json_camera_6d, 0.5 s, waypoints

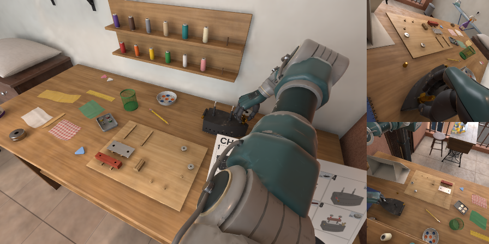R 275 -14 790, 1 71 71, -100 7 -5, 25, tips 15 27 124, 23 67 125, 6 67 125, -10 40 66, -22 39 59. Base. Head -60 45. Camera 659, 0 -71 -71
{"arm": {"position": [0.275, -0.014, 0.790], "rotation": [0.085, 0.702, -0.707, -0.996, 0.068, -0.052], "gripper": 0.025, "thumb": [0.015, 0.027, 0.124], "index": [0.023, 0.067, 0.125], "middle": [0.006, 0.067, 0.125], "ring": [-0.010, 0.040, 0.066], "little": [-0.022, 0.039, 0.059]}, "base": [0.000, 0.000, 0.000], "head": [-1.039, 0.779]}

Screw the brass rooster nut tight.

{"arm": {"position": [0.276, -0.014, 0.790], "rotation": [0.240, 0.684, -0.689, -0.971, 0.176, -0.163], "gripper": 0.011, "thumb": [0.015, 0.034, 0.124], "index": [0.023, 0.058, 0.125], "middle": [0.006, 0.058, 0.125], "ring": [-0.010, 0.040, 0.066], "little": [-0.021, 0.039, 0.059]}, "base": [0.000, 0.000, 0.000], "head": [-1.039, 0.780]}
